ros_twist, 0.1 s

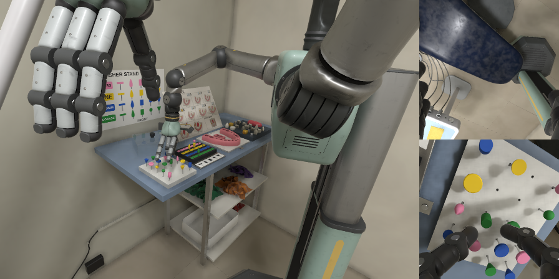R 512 -119 84, -2 11 -99, -8 99 11, 23, tips 0 -21 145, 23 103 129, 0 20 147, -23 102 129. L 319 460 457, 0 0 -100, 0 -100 0, 126, tips 0 76 145, 23 -74 147, 0 -74 147, -23 -74 147. Base. Camera 164 676 520, 21 -90 -39, -97 -25 7

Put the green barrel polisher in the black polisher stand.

right_twist: {linear: {x: -0.004, y: -0.001, z: -0.083}, angular: {x: 0.00, y: 0.00, z: 0.00}}
right_gripper: {position: 0.023}
right_thumb: {thumb_x: 0.000, thumb_y: 0.000, thumb_z: 0.000}
right_index: {index_x: 0.000, index_y: 0.000, index_z: 0.000}
right_middle: {middle_x: 0.000, middle_y: 0.000, middle_z: 0.000}
right_ring: {ring_x: 0.000, ring_y: 0.000, ring_z: 0.000}
left_twist: {linear: {x: 0.000, y: 0.000, z: 0.000}, angular: {x: 0.00, y: 0.00, z: 0.00}}
left_gripper: {position: 0.126}
left_thumb: {thumb_x: 0.000, thumb_y: 0.000, thumb_z: 0.000}
left_index: {index_x: 0.000, index_y: 0.000, index_z: 0.000}
left_middle: {middle_x: 0.000, middle_y: 0.000, middle_z: 0.000}
left_ring: {ring_x: 0.000, ring_y: 0.000, ring_z: 0.000}
cmd_vel: {linear: {x: 0.000, y: 0.000}, angular: {z: 0.00}}
